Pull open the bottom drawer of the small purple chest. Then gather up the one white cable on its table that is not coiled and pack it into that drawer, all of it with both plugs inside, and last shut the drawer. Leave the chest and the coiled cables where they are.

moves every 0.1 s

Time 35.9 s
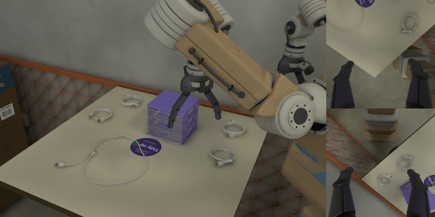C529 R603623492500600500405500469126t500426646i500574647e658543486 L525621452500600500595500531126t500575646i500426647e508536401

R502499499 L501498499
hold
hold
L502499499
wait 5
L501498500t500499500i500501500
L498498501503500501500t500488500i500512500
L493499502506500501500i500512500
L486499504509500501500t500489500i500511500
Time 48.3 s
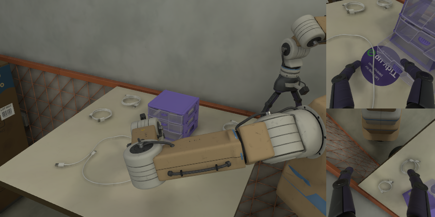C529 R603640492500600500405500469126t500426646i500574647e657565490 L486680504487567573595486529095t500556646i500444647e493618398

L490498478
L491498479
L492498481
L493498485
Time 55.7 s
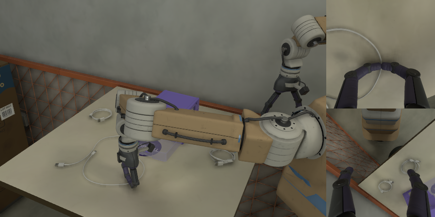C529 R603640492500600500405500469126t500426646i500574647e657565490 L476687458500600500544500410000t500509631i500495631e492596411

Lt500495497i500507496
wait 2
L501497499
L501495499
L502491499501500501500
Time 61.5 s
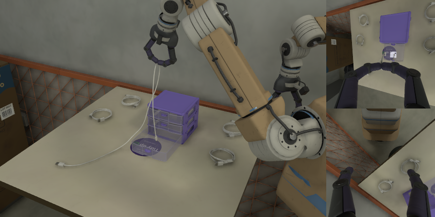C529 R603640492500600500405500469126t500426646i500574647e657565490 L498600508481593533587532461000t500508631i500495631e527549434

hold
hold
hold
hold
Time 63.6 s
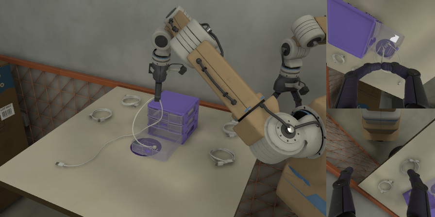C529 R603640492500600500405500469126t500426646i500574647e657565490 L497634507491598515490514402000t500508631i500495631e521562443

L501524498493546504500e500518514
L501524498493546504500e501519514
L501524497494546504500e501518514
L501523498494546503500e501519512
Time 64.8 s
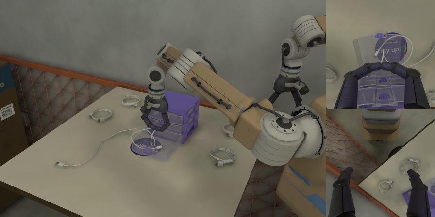C529 R603640492500600500405500469126t500426646i500574647e657564490 L497667506499600502419498558000t500508631i500495631e521585454

L504523500499544501500e504521508
L505522500500540501500e503519504
L505519498500532500500e501515503
L506517497500524500500e500513503
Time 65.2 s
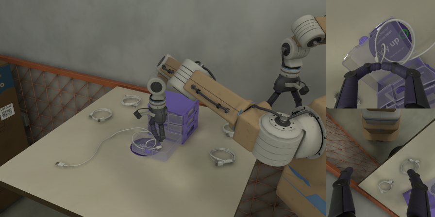C529 R603640492500600500405500469126t500426646i500574647e657565490 L498677506500600501465499593000t500508631i500495631e521592456

L506515497500515501500e501512501
L504511497501507501500e499512501
L503507498501503500500e500509502
L502504498
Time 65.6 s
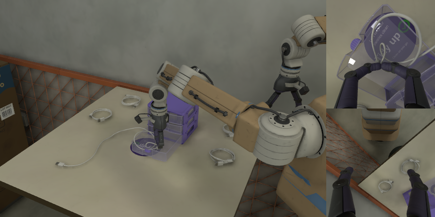C529 R603640492500600500405500469126t500426646i500574647e657564490 L499683506499600501479499598000t500508631i500495631e520596455

hold
hold
hold
hold
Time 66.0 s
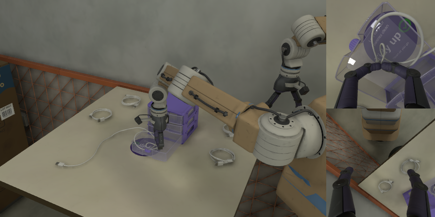C529 R603640492500600500405500469126t500426646i500574647e657565490 L499683506499600501480498598000t500508631i500495631e520596455

hold
hold
L502497497
hold
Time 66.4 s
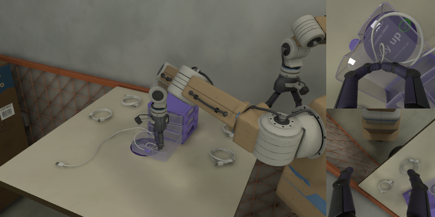C529 R603640492500600500405500469126t500426646i500574647e657565490 L499683506499600502480498598000t500508631i500495631e520596455

hold
L502499498
hold
hold
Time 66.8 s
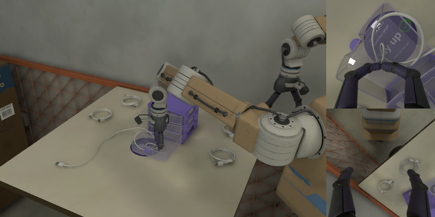C529 R603640492500600500405500469126t500426646i500574647e657565490 L499683506499600502479498598000t500508631i500495631e520596455

hold
Lt500496497i500506496
Lt500501498i500499498
Lt500506499i500492499
Lt500508500i500489500
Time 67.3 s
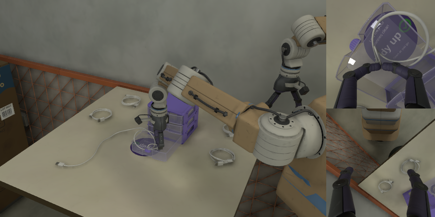C529 R603640492500600500405500469126t500426646i500574647e657565490 L499683506499600502479498598004t500512630i500491630e520596455

Li500490501
hold
hold
hold
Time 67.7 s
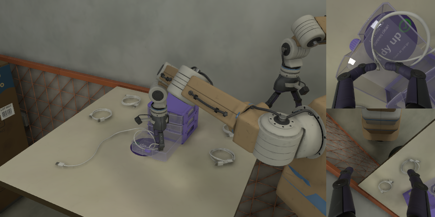C529 R603640492500600500405500469126t500426646i500574647e657565490 L499683506499600502479498598017t500517630i500484631e520596455

hold
hold
L502497498
L501494498
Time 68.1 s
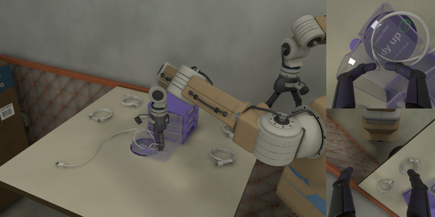C529 R603640492500600500405500469126t500426646i500574647e657565490 L499683506499600502479498598017t500517631i500483631e520596455

L501490498
L502485498
L502480498
L502475498
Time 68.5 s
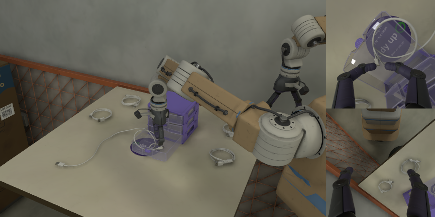C529 R603640492500600500405500469126t500426646i500574647e657565490 L499676506499600502479498598017t500517631i500483631e520592455

L502471498
L502467498
L502470497
L503478497
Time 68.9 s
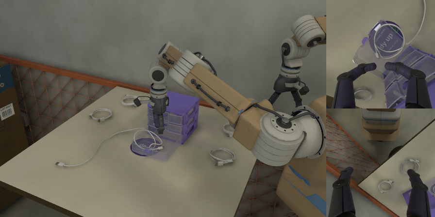C529 R603640492500600500405500469126t500426646i500574647e657565490 L499664506499600502479498598017t500517631i500483631e521585454

L503486498
L502494498
hold
hold
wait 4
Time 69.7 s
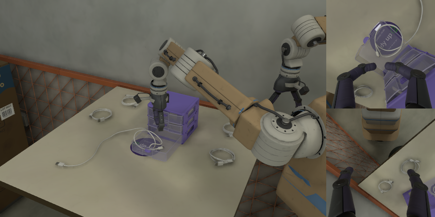C529 R603640492500600500405500469126t500426646i500574647e657565490 L499662506499600502479498598017t500517631i500483631e522583454

L497497497502505502500t500511501i500490500
L491494498504512504500t500512500i500489500
L482489499507522508500
L474486501510530512500
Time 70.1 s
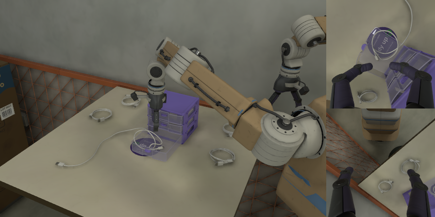C529 R603640492500600500405500469126t500426646i500574647e657565490 L494660506494599508498492600037t500528631i500474631e517580449

L470485506511534515500t500501499e476497474
L469486514510535518500e481507480
L469488522509534520500e489509490
L471489528507532521500e497509500
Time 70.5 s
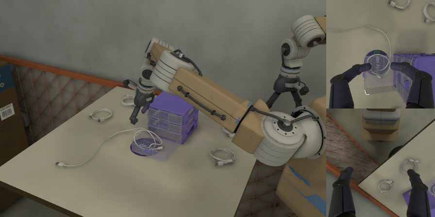C529 R603640492500600500405500469126t500426646i500574647e657565490 L480655513480593530551484584040t500529630i500473631e508580440

L474490529506528521500
L477492527505524519500
L484494520503517515500
L490495513502511511500
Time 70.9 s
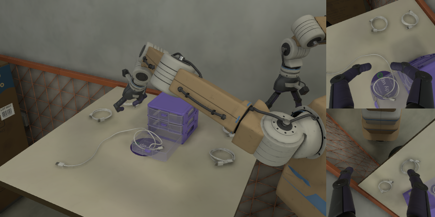C529 R603640492500600500405500469126t500426646i500574647e657565490 L469652525469584545580497560040t500529630i500472631e509582442

L496497505502505505500
L500498501501502502500
hold
hold
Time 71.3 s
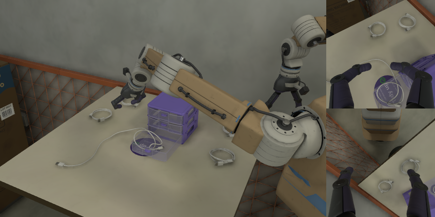C529 R603640492500600500405500469126t500426646i500574647e657565490 L468651527468582547583501555040t500529630i500472631e509583442

hold
hold
hold
L502498499
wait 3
R501501499 L501500499
R501507499e498509500 L501506499e502511504
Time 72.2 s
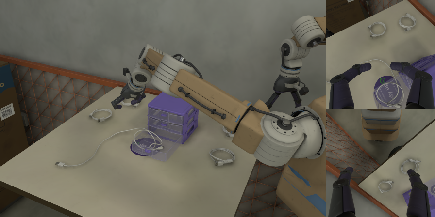C529 R603640492500600500405500469126t500426646i500574647e657565490 L468651527468582547583501556040t500529630i500472631e509583442

R502515500e498517501 L502514499e500520504
R502521500e499523503 L502521498e499526503
R502525499e498525504 L502526499e498528503
R502525499e498525504 L501524499500500500500e499527504
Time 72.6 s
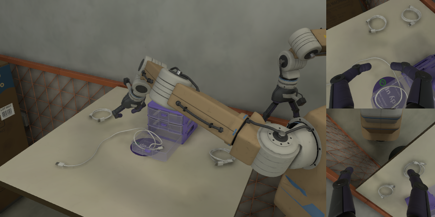C529 R603651492500600500405500469126t500426646i500574647e657574492 L468663527468582547583501556040t500529630i500472631e508592442

R501522499e498523503 L502521499e499525504
R501518499e498520502 L502517499e499522503
R502516499e499518501 L502515498e499520502
R502518499e499520502 L501517498e498522502
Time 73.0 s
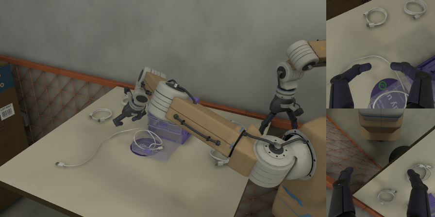C529 R603660492500600500405500469126t500426646i500574647e656583493 L468671527468582547583501556040t500529630i500472631e506601442

R502517499e498520502 L501516499e498523502
R501513499e498517501 L502512499e499520502
R502507499e499512499 Le499514501
R502501499
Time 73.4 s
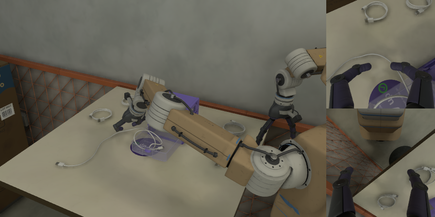C529 R603665492500600500405500469126t500426646i500574647e657589494 L468676527468582547583501556040t500529630i500472631e505609441

hold
hold
R501500499
hold
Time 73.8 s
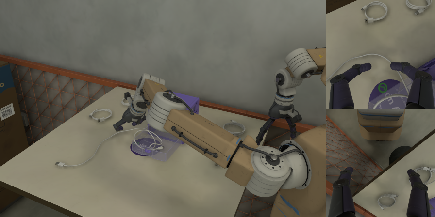C529 R603665492500600500405500469126t500426646i500574647e656589493 L468676527468582547583501556040t500529630i500472631e505609441

L501499501
L502500503
L503502507501500500500
L503503511
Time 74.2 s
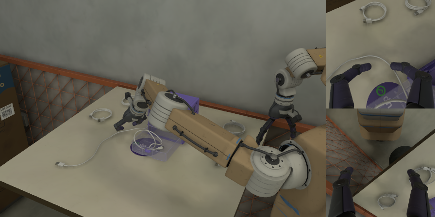C529 R603665492500600500405500469126t500426646i500574647e656589493 L468677529468582547583500556040t500529630i500472631e506610443

L503503512
L503505509
L502507504
L502510501
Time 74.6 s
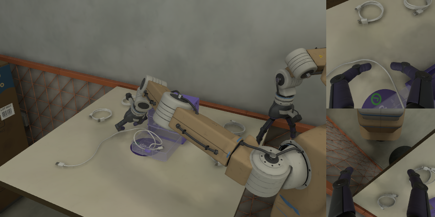C529 R603665492500600500405500469126t500426646i500574647e656589493 L468680534468582548583500556040t500529630i500472631e510612448

L502511499
L502512498
R502499499 L501510498
L501506499
